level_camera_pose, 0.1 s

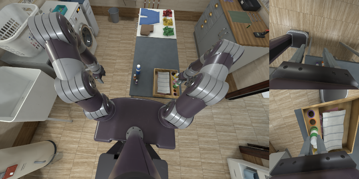R 410 737 358, 0 100 -1, -100 0 10, 21. L -265 660 354, 0 100 0, 10 0 99, 60. Base. Camera 1712, 0 93 36, 100 0 0
R603684340500600499400500510021 L434665338500600500510500599060 B500500500

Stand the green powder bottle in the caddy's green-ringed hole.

R603685340500600499400500510018
